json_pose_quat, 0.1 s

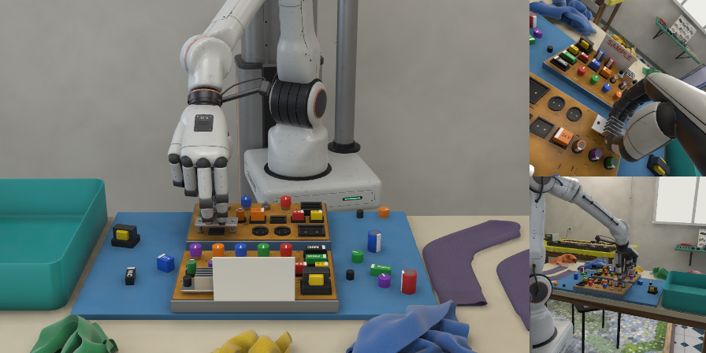R 517 -265 84, 1 0 -100, 98 -22 1, 29, tips 22 41 176, 34 91 178, 10 92 177, -15 60 80, -31 60 72. Base. Camera 1850 -422 684, -91 17 -37, 19 98 -1
{"arm": {"position": [0.517, -0.265, 0.084], "rotation": [0.003, 0.780, 0.626, 0.003], "gripper": 0.029, "thumb": [0.022, 0.041, 0.176], "index": [0.034, 0.091, 0.178], "middle": [0.010, 0.092, 0.177], "ring": [-0.015, 0.060, 0.080], "little": [-0.031, 0.060, 0.072]}, "base": [0.000, 0.000, 0.000]}

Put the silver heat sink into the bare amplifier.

{"arm": {"position": [0.517, -0.265, 0.073], "rotation": [0.007, 0.782, 0.623, 0.007], "gripper": 0.014, "thumb": [0.024, 0.060, 0.170], "index": [0.032, 0.080, 0.175], "middle": [0.009, 0.082, 0.174], "ring": [-0.015, 0.060, 0.079], "little": [-0.031, 0.059, 0.072]}}
